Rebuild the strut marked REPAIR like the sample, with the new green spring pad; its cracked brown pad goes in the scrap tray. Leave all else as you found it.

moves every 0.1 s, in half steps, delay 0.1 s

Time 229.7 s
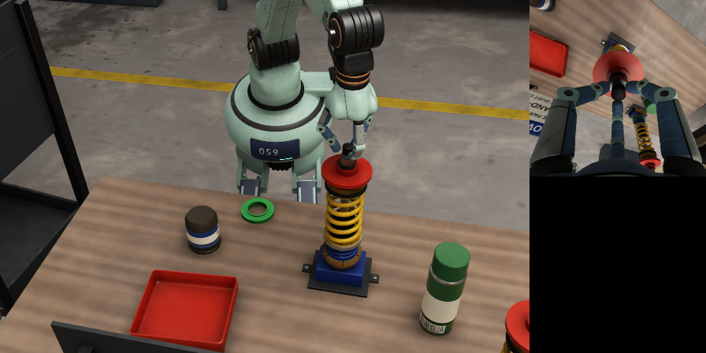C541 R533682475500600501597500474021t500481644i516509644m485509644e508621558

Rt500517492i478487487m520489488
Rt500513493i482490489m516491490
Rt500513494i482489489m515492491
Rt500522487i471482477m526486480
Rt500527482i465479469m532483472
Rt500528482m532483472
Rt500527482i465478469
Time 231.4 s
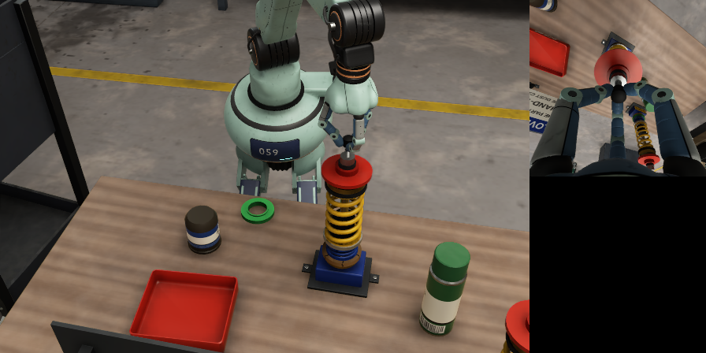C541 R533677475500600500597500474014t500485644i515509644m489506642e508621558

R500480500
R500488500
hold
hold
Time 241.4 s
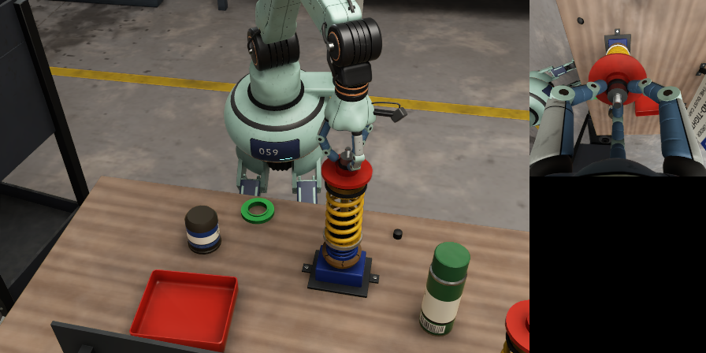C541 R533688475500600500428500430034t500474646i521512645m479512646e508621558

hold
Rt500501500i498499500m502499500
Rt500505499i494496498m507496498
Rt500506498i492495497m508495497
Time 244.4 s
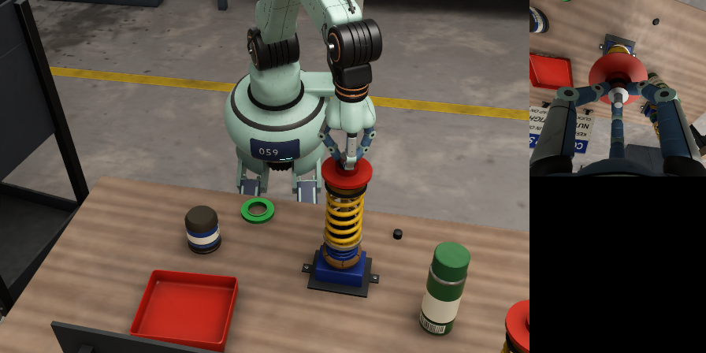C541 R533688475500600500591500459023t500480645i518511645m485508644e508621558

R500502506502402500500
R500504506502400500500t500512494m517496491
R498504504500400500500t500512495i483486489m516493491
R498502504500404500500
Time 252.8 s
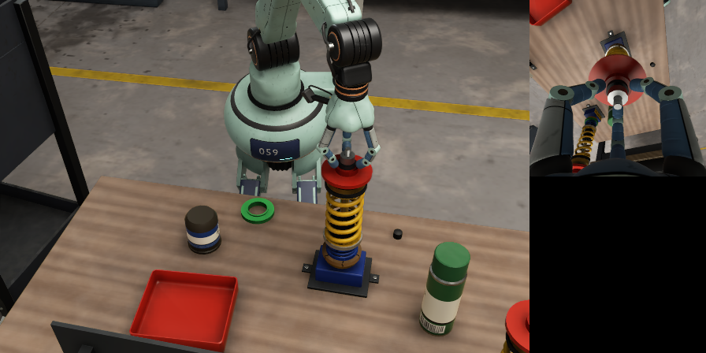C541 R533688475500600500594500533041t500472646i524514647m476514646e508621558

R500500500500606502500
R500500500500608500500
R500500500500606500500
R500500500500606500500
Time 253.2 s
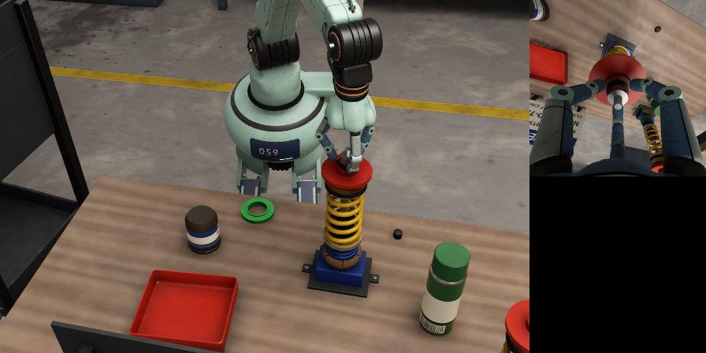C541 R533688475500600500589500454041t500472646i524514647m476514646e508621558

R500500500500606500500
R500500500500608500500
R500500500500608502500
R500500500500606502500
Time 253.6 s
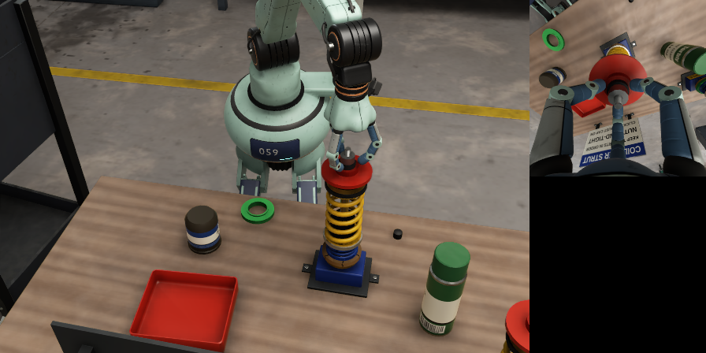C541 R533688475500600500517500401041t500472646i524514647m476514646e508621558

R500500500500606500500
R500500500500606500500
R500500500500606500500
R500500500500608500500
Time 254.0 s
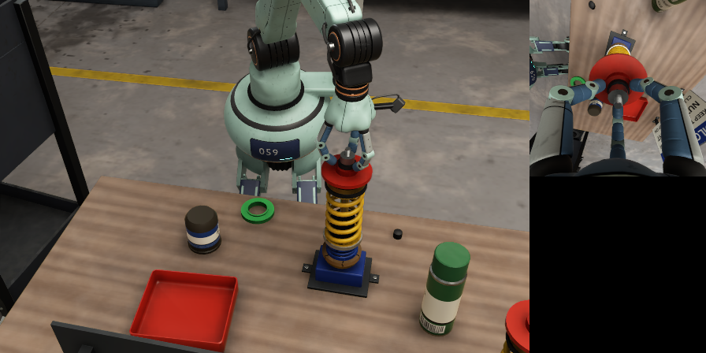C541 R533688475500600500441500419041t500472646i524514647m476514646e508621558

R500500500500608502500
R500500500500608502500
R500500500500606500500
R500500500500606500500
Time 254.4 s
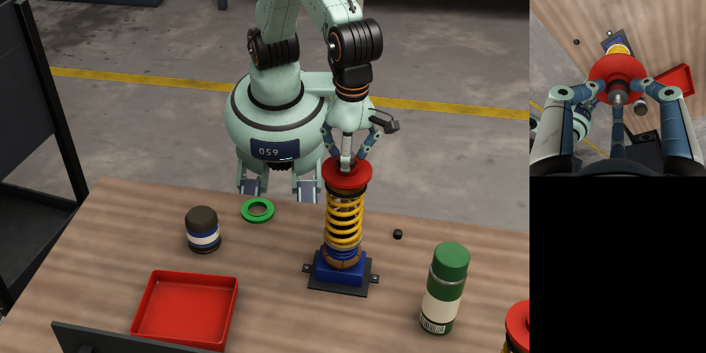C541 R533688475500600500402500479041t500472646i524514647m476514646e508621558

R500500500500606502500t500503499i494497498m505497498
R500500500500606502500t500503500i496498500m503498500
R500500500498608502500t500503501m503498501
R500500500498592500500t500503501i498498501m502499501
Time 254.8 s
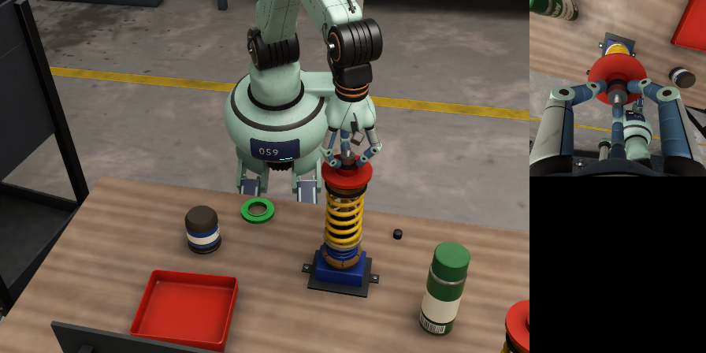C541 R533688475500600500418500557034t500474646i521512646m478513646e508621558

R500500500500516500500t500504500i497498500m503498500
R500500500500436500500t500505500i496498500m504497500
R500500500500400500500t500505500i496498500m504498500
R500500500500394500500t500501499i497498499m503499499
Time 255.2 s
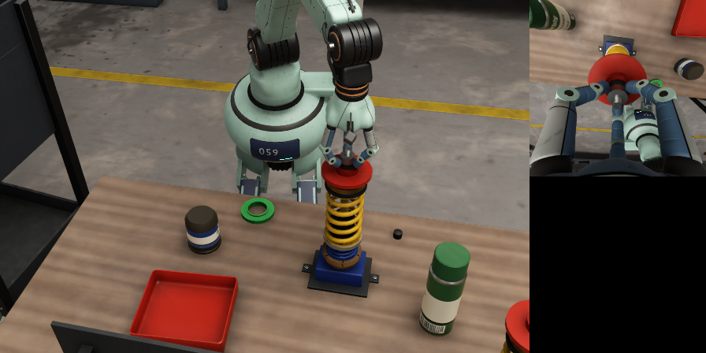C541 R533688475500600500414500552027t500478647i518511647m481511647e508621558

R500500500500392498500t500504498i494495497m506497497
R500500500502392498500i494495496
R500500500500394500500t500505498i493494496m507497497
R500500500500392500500t500506498m507497497
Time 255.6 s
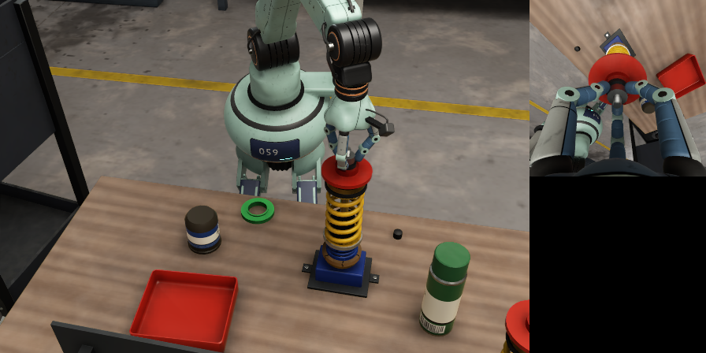C541 R533688475500600500404500473025t500479646i517510646m482510646e508621558

R500500502500392500500t500507497i492494496m509497496
R500500502500394498500t500507497i491493495m509496496
R500500502500392498500t500508496i490492494m510495495
R500500500500392500500t500509497i489491494m511494495
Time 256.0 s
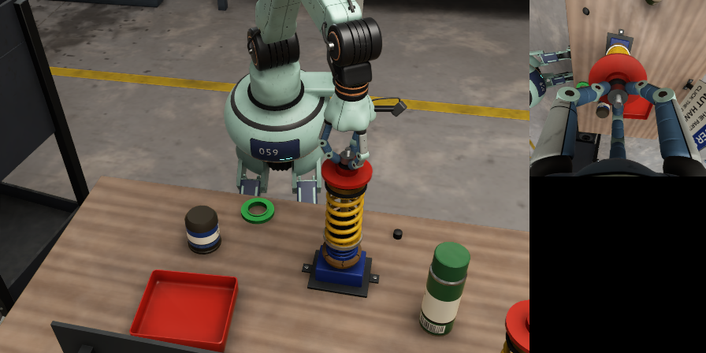C541 R533688475500600500463500407024t500480646i517511646m483510646e508620559

R500500502500392500500t500509496i488490493m512494494
R500500502502394500500t500510496i487490493m513493494
R500500500502392500500t500510495i486489492m514493493
R500500502500392500500t500511495i485488491m515492492
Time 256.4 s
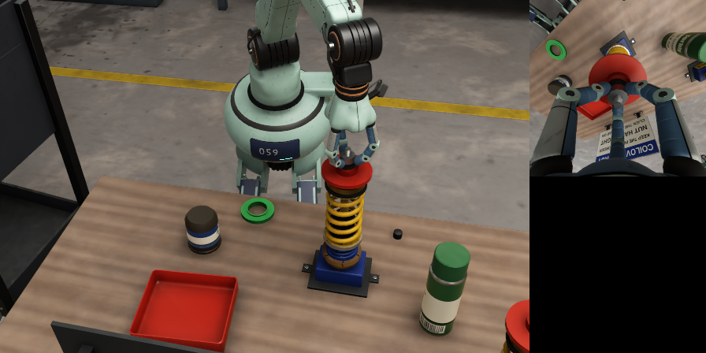C541 R533688475500600500542500409023t500480646i517510646m483510646e508621558

R500500502500392500500t500512494i484488490m516492491
R500500502500392500500
R500500502500394500500
R498498502500392500500
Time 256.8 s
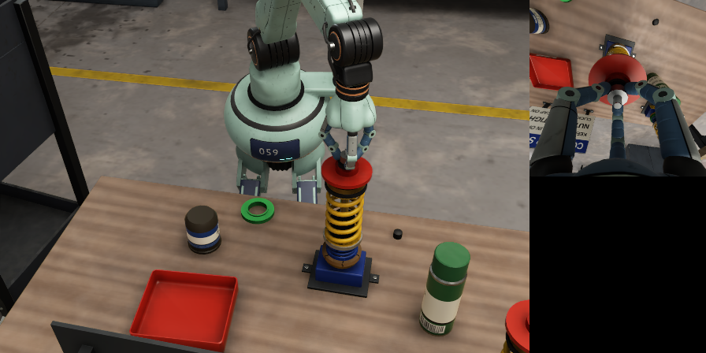C541 R533688475500600500591500460023t500480645i516510645m483510645e508621558

R498498500502392500500
R500500500502392500500
R500498502500392498500
R498498502500394498500
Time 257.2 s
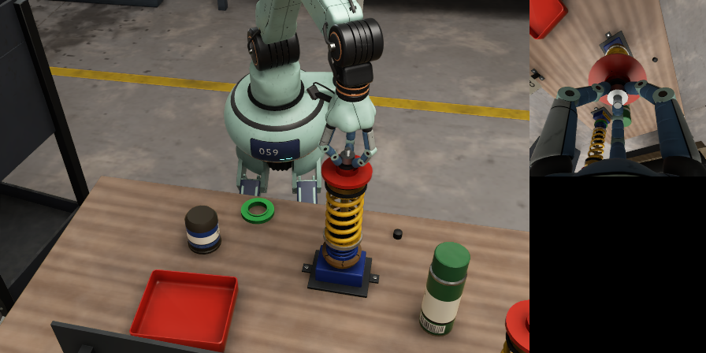C541 R533688475500600500592500539023t500480645i517510645m484510645e508621558

R498498500500394500500
R498498500500394500500t500509496i488491494m512494494
R498498500500392498500t500503499i496497498m504498498
R498498500500400498500t500499500i501500500m499500500
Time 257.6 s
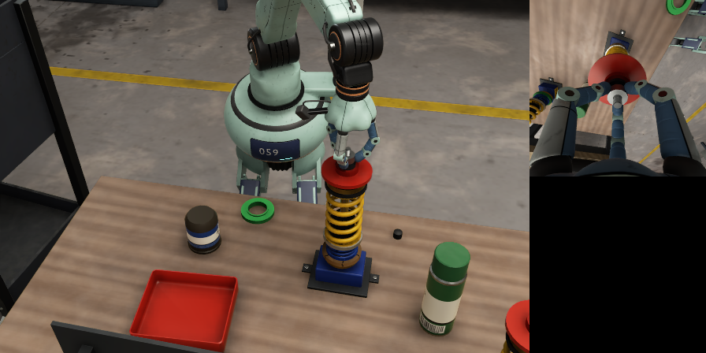C541 R533688475500600500525500597024t500480645i517510646m483510645e508621558

R500500500500438500500t500497500i503501500m497501500
R500500500t500495500i504502500m496503500
Rt500494500i506503500m495504500
Rt500495501m495503501
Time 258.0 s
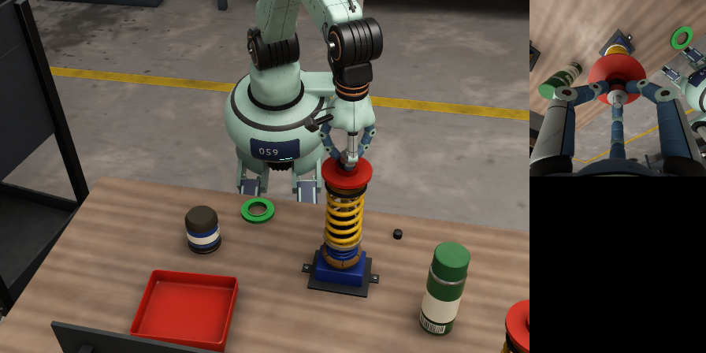C541 R533688475500600500497500600034t500474646i521512646m479512646e508621558

R500500500500508500500i504502501m497502501
R500500500500544500500
R500500500500586500500
R500500500500604500500
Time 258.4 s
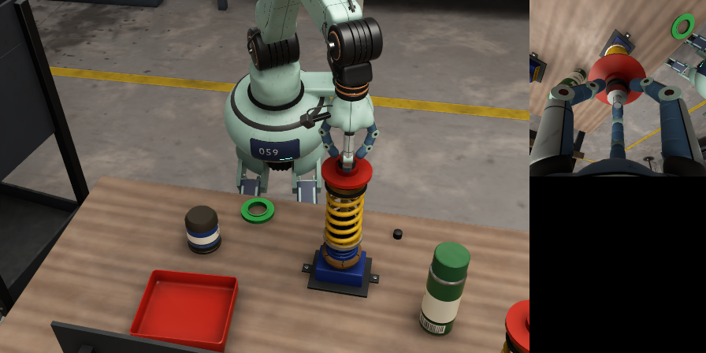C541 R533688475500600500531500595040t500472647i525514647m476514646e508621558

R500500500500606502500
R500500500500608502500
R500500500500606500500
R500500500500606500500
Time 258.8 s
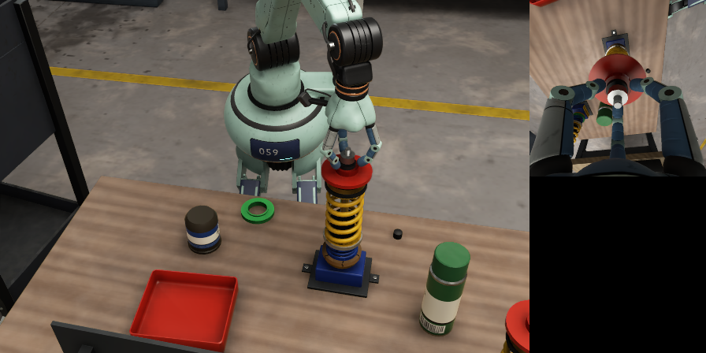C541 R533688475500600500590500543041t500472647i525514647m476514646e508621558

R500500500500608502500
R500500500500606502500
R500500500500606500500
R500500500500606500500
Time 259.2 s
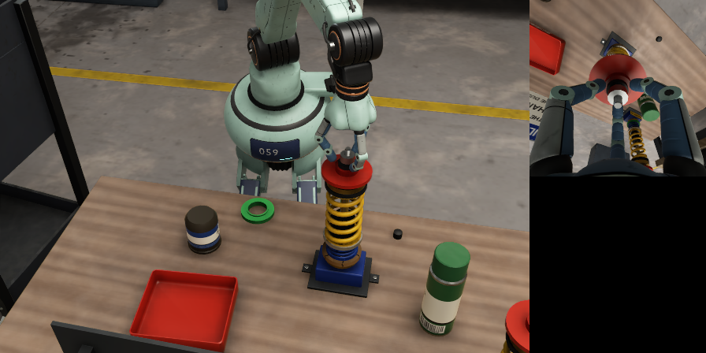C541 R533688475500600500596500473041t500472647i525514647m476514646e508621558

R500500500500606500500
R500500500500608502500
R500500500500608502500
R500500500500606500500
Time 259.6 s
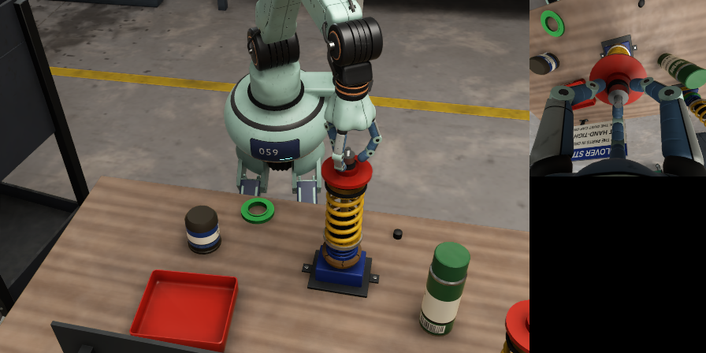C541 R533688475500600500546500411041t500472647i525514647m476514646e508621558

R500500500500606500500
R500500500500608500500
R500500500500608500500
R500500500500606502500
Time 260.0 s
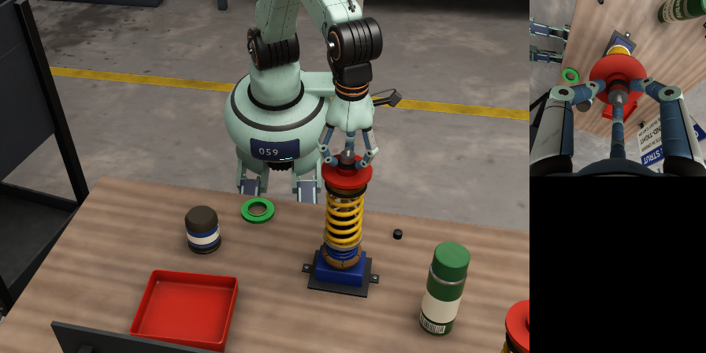C541 R533688475500600500457500410041t500472647i525514647m476514646e508621558

R500500500500606502500
R500500500500606500500
R500500500500606500500
R500500500500608502500
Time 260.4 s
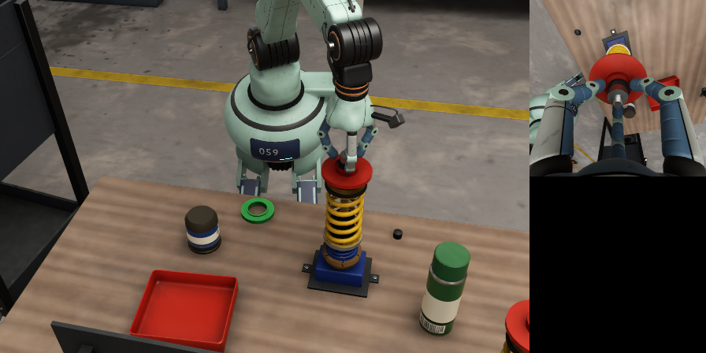C541 R533688475500600500409500459041t500472647i525514647m476514646e508621558

R500500500500606502500t500501500i499500500
R500500500498606500500t500505499i494497498m506497498
R500500500498608500500t500505500i496498500m504498500
R500500500500608502500t500504500i496498500
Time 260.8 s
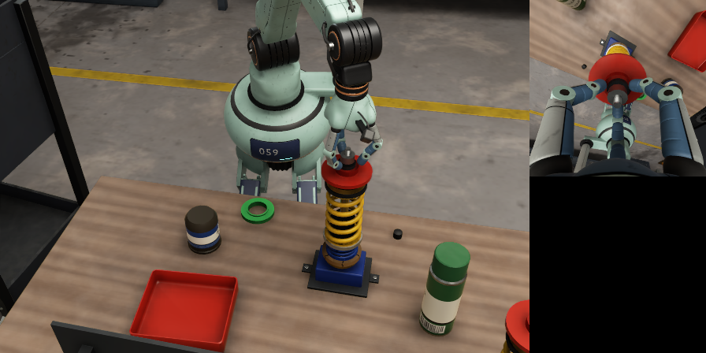C541 R533688475500600500412500548033t500475646i521512646m479512646e508620559

R500500500500592502500t500504501i497498501m502498501
R500500500500516500500t500504500i496498500m503498500
R500498500500436498500t500505500i496498500m504498500
R500500500500400500500t500501500i496497500m504498500
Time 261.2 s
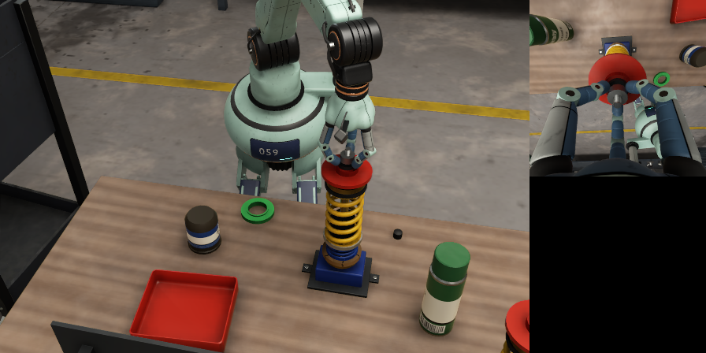C541 R533688475500600500426500568027t500478647i518511647m481511646e508621558

R500500502500392500500t500502499i499499499m501500499
R500500502500392500500t500507497i492495496m508496496
R500500500500392498500t500514494i485490491m514492492
R500498500502394498500t500516492i481488489m518490490
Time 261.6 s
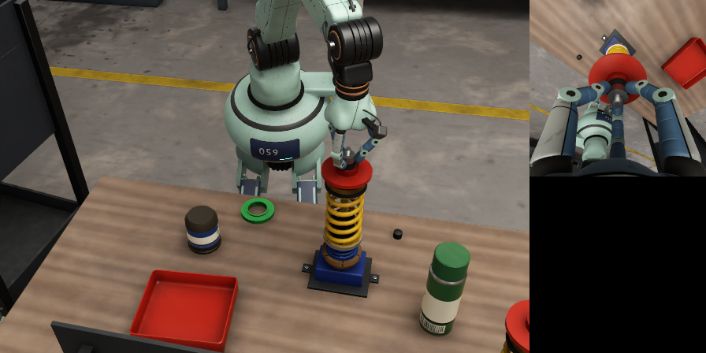C541 R533688475500600500400500493025t500480647i517511646m483510646e508620559

R500498500500394500500
R500498500500394500500t500515493
R500498500500394500500
R500498500500392498500
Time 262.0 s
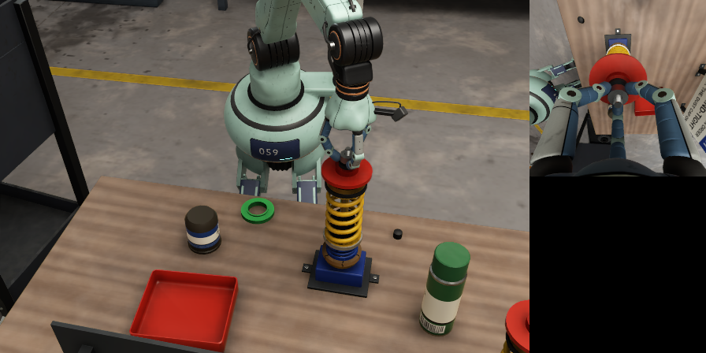C541 R533688475500600500445500417023t500481646i516511646m483510646e508621558

R500496500500392498500
R500496500500394500500
R500498500500394500500
R500496500500394500500
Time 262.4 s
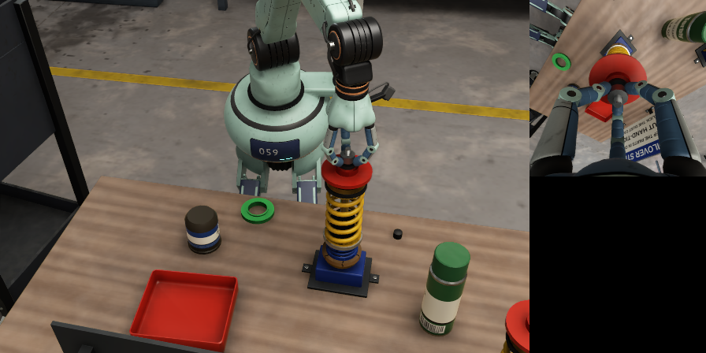C541 R533688475500600500523500403023t500481646i516511646m483509646e508620558

R500496500500392500500
R500496500500392500500
R500496502502392498500i483487490m517491491
R500496502502394498500
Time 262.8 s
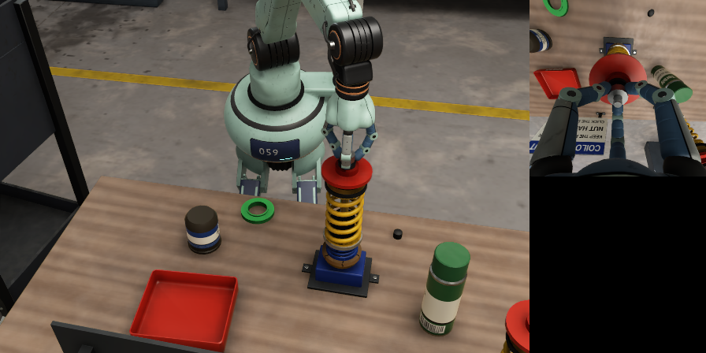C541 R533687475500600500582500442023t500481646i516511646m483509646e508620558

R500496500500394500500
R500496502498394500500
R500496502500392500500
R500496502500392500500
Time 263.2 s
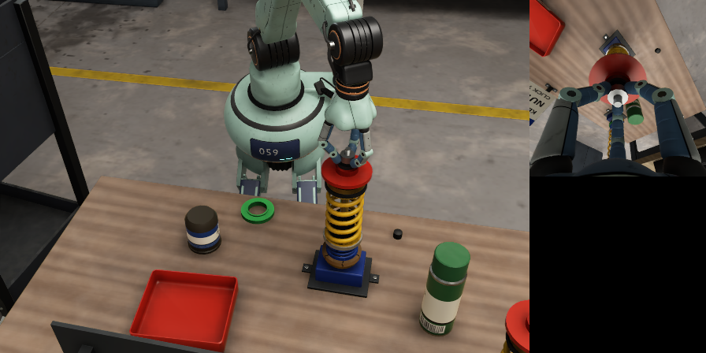C541 R533687475500600500595500530023t500481646i517510646m483510646e508621558

R500496500500394498500
R498496502500392498500
R498496502500394500500
R500496500500394500500
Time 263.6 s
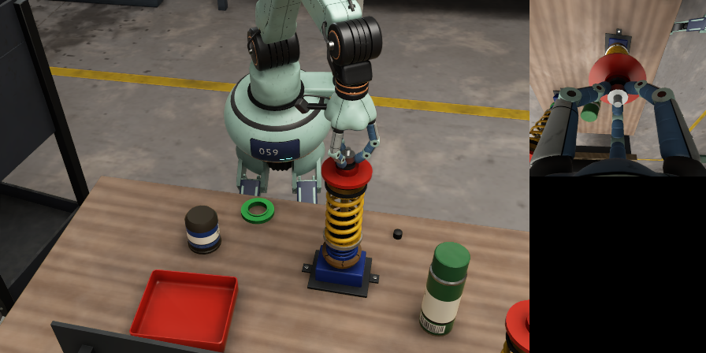C541 R533687475500600500553500585023t500480646i517510646m483510646e508621558

R500496500500400500500
R500496502500438500500
R498496502500478500500
R498496500
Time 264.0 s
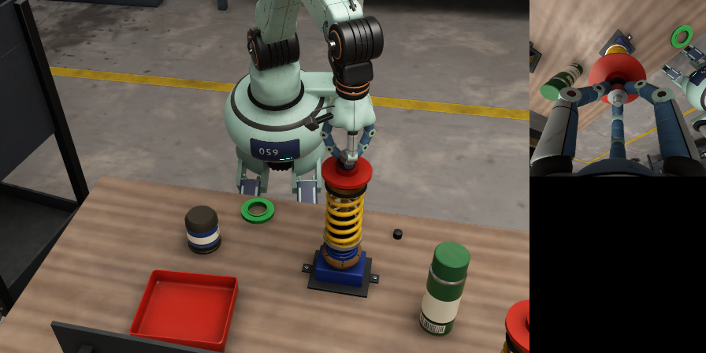C541 R533687475500600500498500600023t500480646i517510646m483510646e508621558

hold
Rt500511495i487490492m513493493
Rt500504499i495497498m505498498
R500498500t500499500i501501500m499500500
R500500500t500497500i503502500m497501500
R500502500500508500500t500495500i504502500m496502500
R500502500500546500500t500492500i507504500m493504500
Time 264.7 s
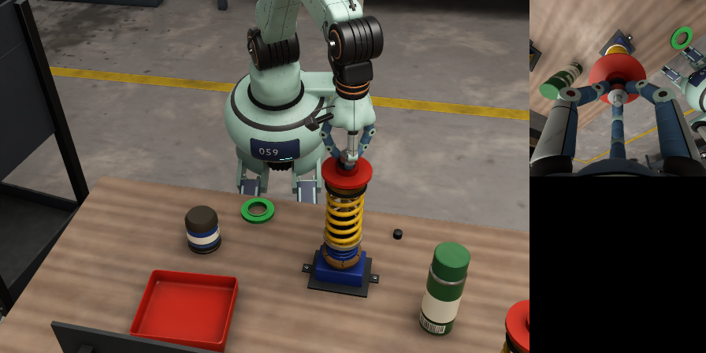C541 R533687475500600500498500600028t500478647i519512647m481511646e508621558

R500502502500586500500t500494500i506503500m495503500
R500500502500602500500i504502500
R500500500500606500500i501500500
R500500500500606502500
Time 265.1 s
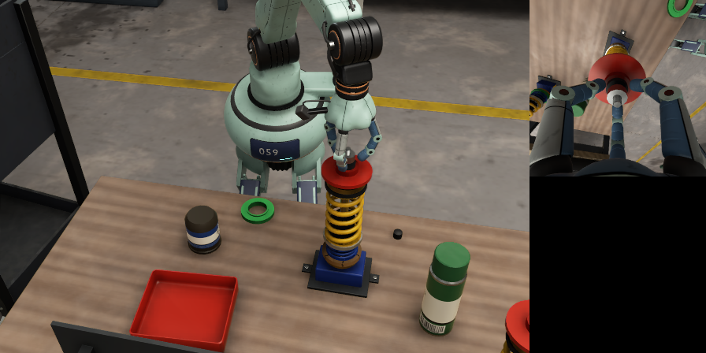C541 R533687475500600500549500587041t500471647i525515647m476514646e508620559

R500500500500606502500
R500500500500608500500
R500500500500606500500
R500500500500606500500
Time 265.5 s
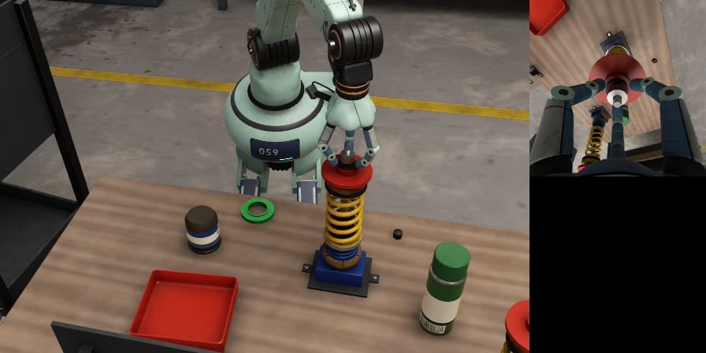C541 R533687475500600500597500523041t500471647i525514647m475514646e508620559

R500500500500608500500
R500500500500608500500
R500500500500606500500
R500500500502608502500
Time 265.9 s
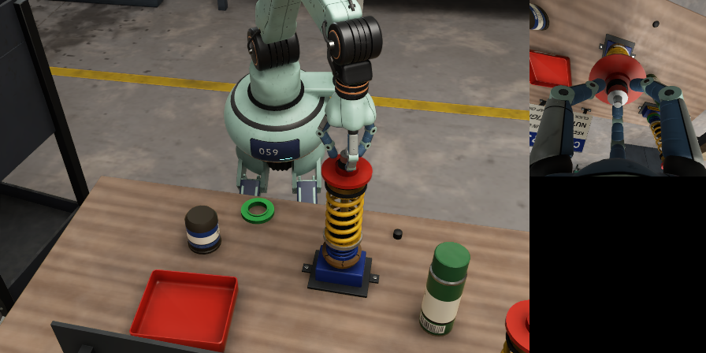C541 R533687475500600500584500445041t500471647i525514647m475514646e508620559

R500498500502608502500
R500500498500606500500
R500500500498606500500
R500500500500606500500
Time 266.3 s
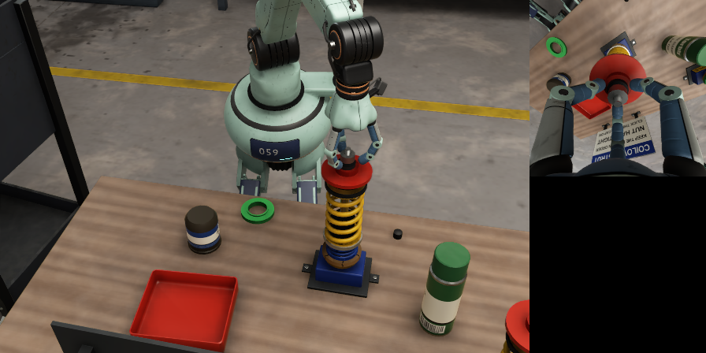C541 R533687475500600500507500400041t500471647i525514647m475514646e508621558

R500500500500606500500
R500500500500608502500
R500500500500608502500
R500500500500608500500
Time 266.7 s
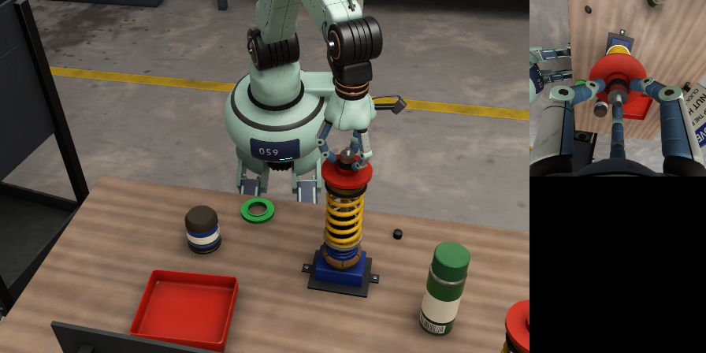C541 R533687475500600500432500427041t500471647i525514647m475514646e508621558

R498500500500606500500
R500500500500606502500
R500500500500606502500t500501500
R500500500500606500500t500505499i494497498m505498499
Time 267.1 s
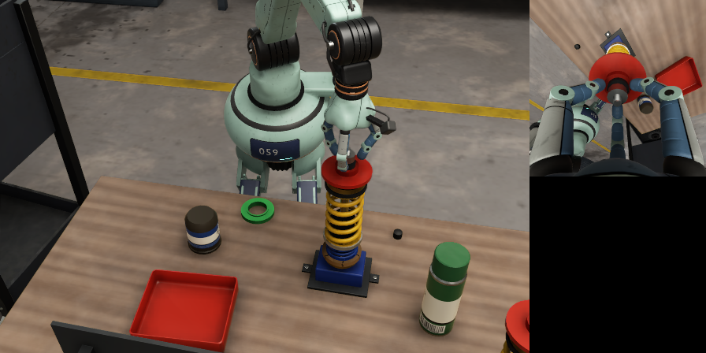C541 R533687475500600500400500499041t500471647i525514647m475514646e508621558

R500498500498608500500t500505500i496498500m503499501
R500498500500608502500t500505500i496498500m503498501
R500500502500592502500t500504501i497498501m503498501
R500500500500516500500t500505500i496498500m504497500
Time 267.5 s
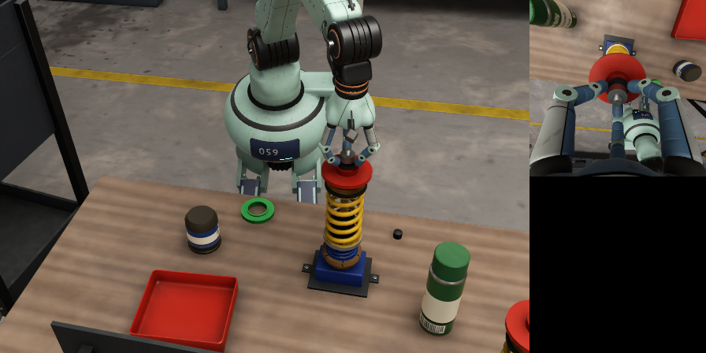C541 R533687475500600500424500565033t500476647i521512646m478513647e508621558

R500500500500436500500t500505500i496497500m505497500
R500500500500400500500t500500499i496497500m505497500
R500500500500392498500t500502499i499499500m501500500
R500498500500392498500t500508497i493495496m508496496
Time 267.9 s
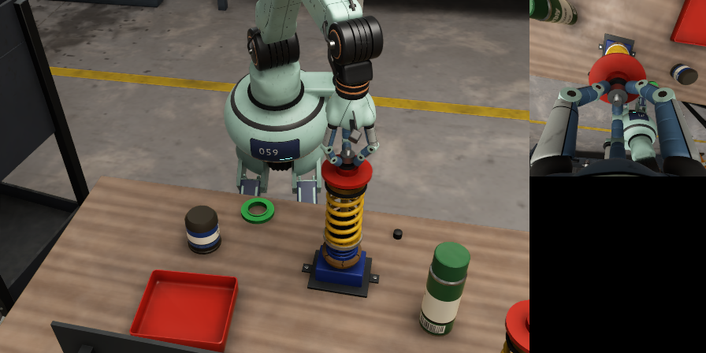C541 R533687475500600500406500534026t500478647i518511647m482510648e508621558

R500500500500394500500t500514495i486491492m515493492
R500500500500394500500t500517492i481488488m520490488
R500498500500392498500m519490489
R500498500500392498500
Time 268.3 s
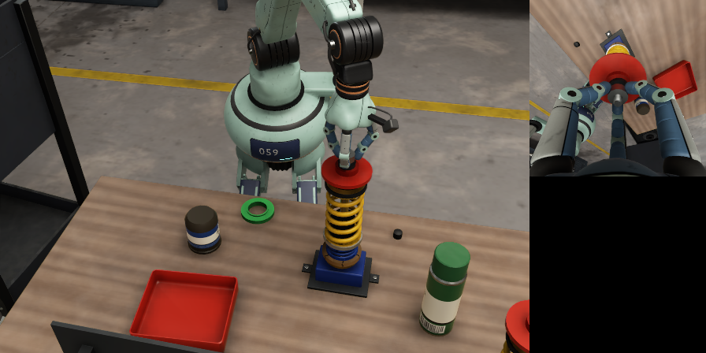C541 R533687475500600500407500464023t500481647i517511646m483510646e508621558

R500496500500392500500t500515493
R500496500500392500500
R500498500500394500500
R500496500500394498500
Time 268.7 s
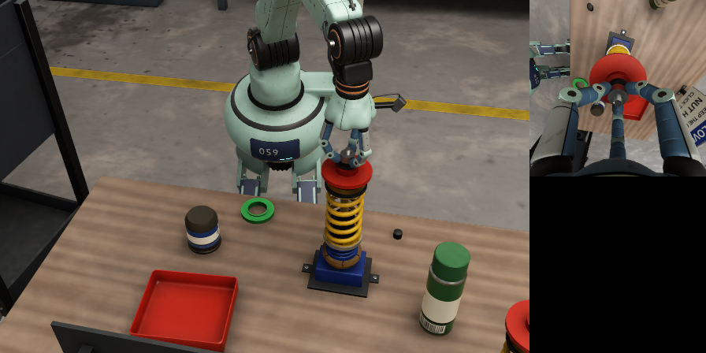C541 R533687475500600500463500407023t500481646i517511646m483510646e508621558

R500496500500394498500
R500496500500392500500
R500496500500392500500
R500496500500392500500
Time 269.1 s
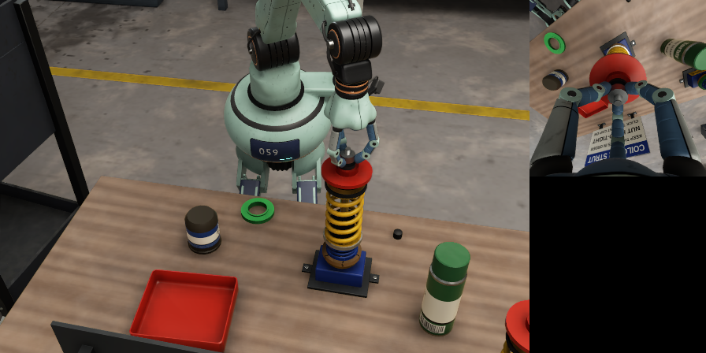C541 R533687475500600500551500414023t500481646i517511646m483510646e508621558

R500496502500394500500
R500498502500392500500
R500500500500392500500
R500500500502392500500
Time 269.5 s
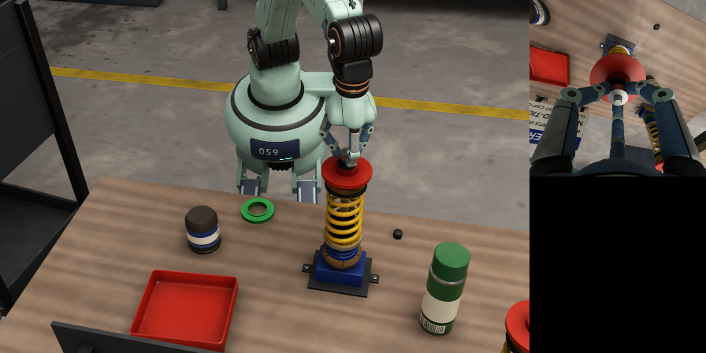C541 R533686475500600500598500479023t500481646i517510646m484510646e508620559

R500500500502394498500
R500500500500394498500
R500498500500392500500
R500498502500392500500
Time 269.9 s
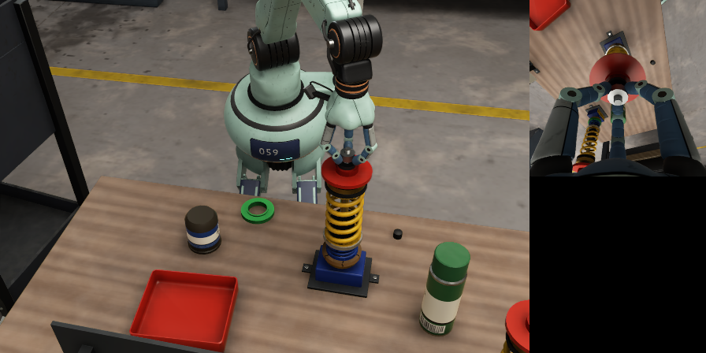C541 R533686475500600500588500548023t500481646i517510646m484510646e508621558

R500500500500394498500
R500498500500394498500
R500498500500402500500
R500500500500438500500
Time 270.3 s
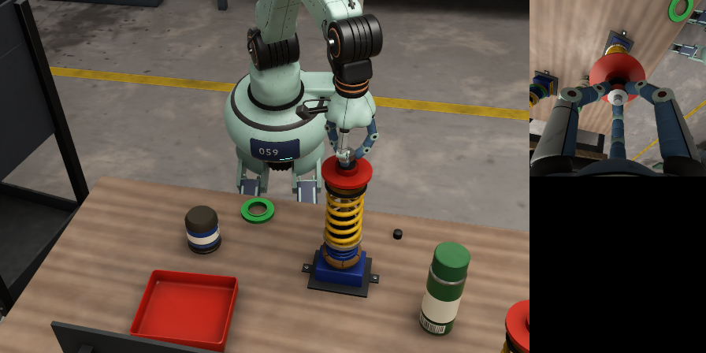C541 R533686475500600500516500599023t500481646i517510646m484510646e508621558

hold
hold
R500500500500500500500
hold
R500496500
